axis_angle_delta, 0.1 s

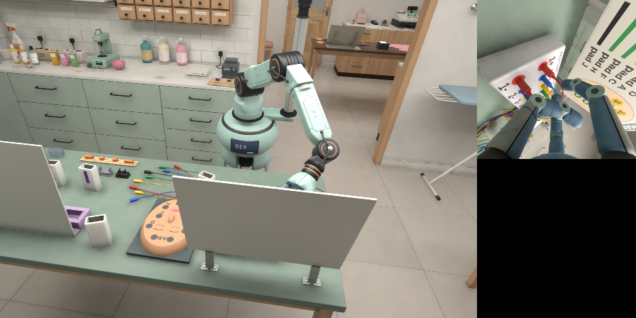R 679 176 115, 65 -49 -58, 51 -28 81, 26, tips 0 28 102, 15 9 147, -15 9 146. Base. Camera 1378 95 755, -84 -8 -54, -12 99 4

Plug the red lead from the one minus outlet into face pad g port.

position: -2.4 -0.2 2.9; rotation: -0.30 0.75 0.59 12.3; gripper: 2.5; thumb: 0.0 0.0 0.0; index: 0.0 0.0 0.0; middle: -0.1 0.0 0.0
base: 0.0 0.0 0.0
